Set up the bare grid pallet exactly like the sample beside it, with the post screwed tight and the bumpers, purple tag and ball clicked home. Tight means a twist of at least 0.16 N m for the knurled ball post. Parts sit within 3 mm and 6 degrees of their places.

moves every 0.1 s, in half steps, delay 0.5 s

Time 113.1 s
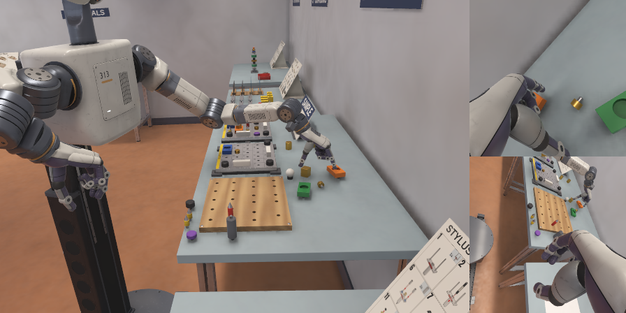C523 R422584405500600500554500584040t515520624i524574626m506574625r490540566l478539559e332527391 L568636540500600499404500528066t515509624i515399625m506457575r490460566l478461559e475598591

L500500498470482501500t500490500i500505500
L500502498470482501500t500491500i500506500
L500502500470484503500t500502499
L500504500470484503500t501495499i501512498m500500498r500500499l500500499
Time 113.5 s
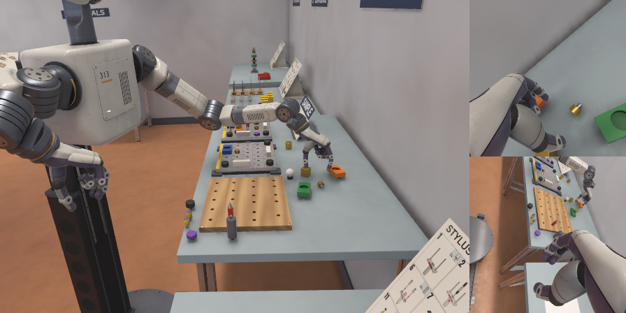C523 R422584405500600501554500584040t515520624i524574626m506574625r490540566l478539559e332527391 L568635539502599484402505519039t515492625i515418626m506457575r490460566l478461559e472600592

L500508500470484505500t500497499i500503499m500500499r499500500l500500501
L500510500469484506500t501488498i501508498m500500498r500500498l501500499
L500516500472486505500t499499500i499495501m500500501r500500501l501500501
L500520500479488506500r500500501
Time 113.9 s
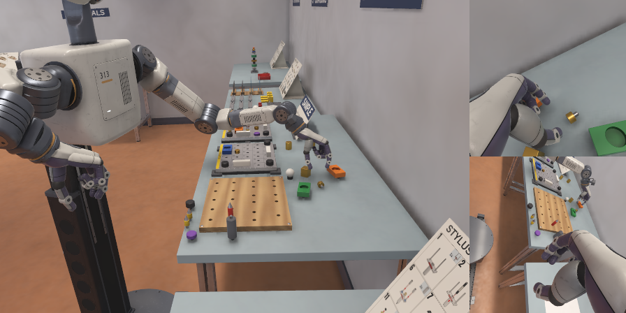C523 R422584405500600501554500584040t515520624i524574626m506574625r490540566l478539559e332527391 L568634538504593464400506505026t515482625i515426626m506457575r490460566l478461559e468604592

L500524500487494505500r500500501l500500501
L502524500492496501500
L500518500
hold
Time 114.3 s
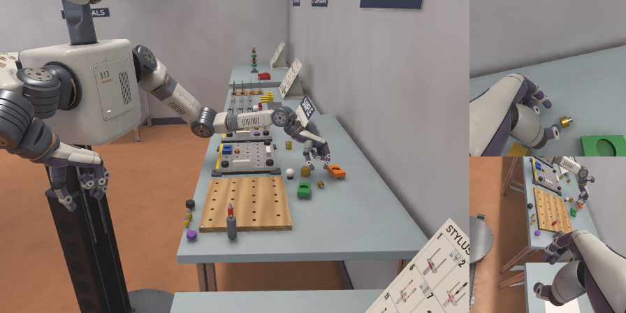C523 R422584405500600500554500584040t515520624i524574626m506574625r490540566l478539559e332527391 L568636537506584445400502493015t516475623i516433624m506457573r490460565l479461559e464607592

L500502500
hold
hold
L502520487502506500500
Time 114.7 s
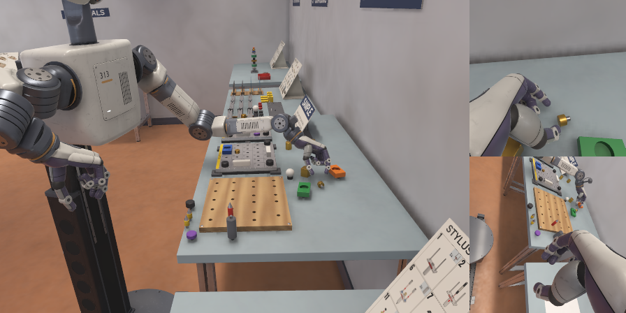C523 R422584405500600500554500584040t515520624i524574626m506574625r490540566l478539559e332527391 L568640537506580440401500490022t515479624i515428625m506457574r490460566l479461560e463609590

L502540477502512500500t501496500i500504500
L503544473t501494499i501506499r500500499l500500499
L502532477500504500500t500497500i500503500r500500499l500501500
L499518486t500494499i500507498m500500499l500500499
L499506496t499500501i499500500m500499500r500500501l500500501
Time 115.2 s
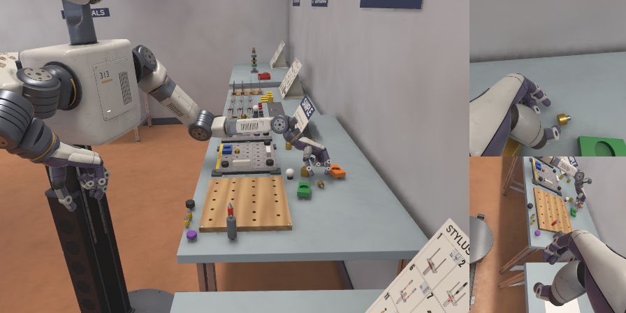C523 R422584405500600500554500584040t515520624i524574626m506574625r490540566l478539559e332527391 L569642536506580440400500491022t515479624i515428625m506457574r490460566l479461560e463609590

Lt501495499i501506499m500500499r500500499l500500499
Lt500499501i500501501m500500501r500500501l500500501
Lt500497501i500508501
Lt500502500i499498500
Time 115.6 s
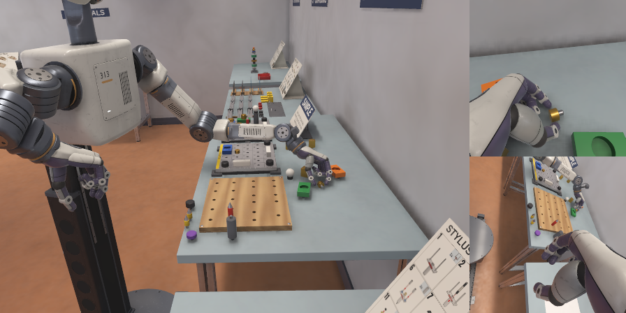C523 R422584405500600500554500584040t515520624i524574626m506574625r490540566l478539559e332527391 L569649532503580440400500495014t515473624i516433625m506457574r490460566l479461559e465609586

Lt501493498i501506498m500500499r500500498l501500499
Lt501485495i502512495m500500497r500500497l501500497
Lt501490497i501508497r500500497
Li501508498m500500497r500500497l501500497
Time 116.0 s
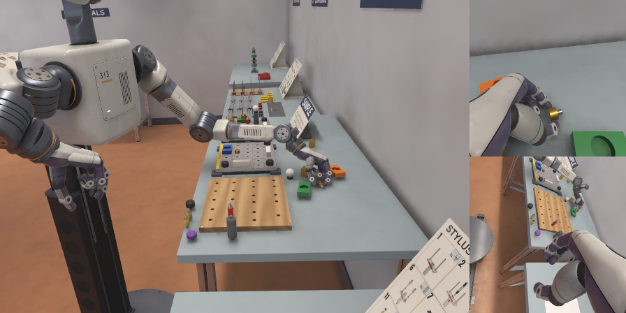C523 R422584405500600500554500584040t515520624i524574626m506574625r490540566l478539559e332527391 L569649532503580440400500495010t515471624i516436626m506457574r490460566l478461560e465609586

Lt501492498m500500497r500500497
Lm500500497r500500497l501499498
Lm500500497r500500497l500500498
hold
